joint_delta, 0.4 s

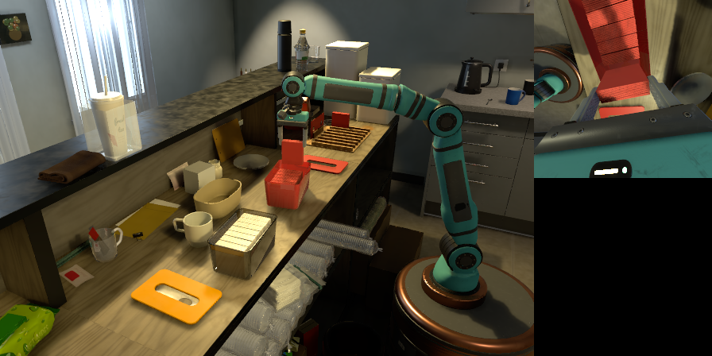R joints -22 11 71 0 97 102, 712 260 203, 0 0 -100, 98 17 0, 82. Base. Camera 90 1648 774, 42 -80 -43, -89 -46 -2

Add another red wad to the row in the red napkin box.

R500491574500435501499 B500500500
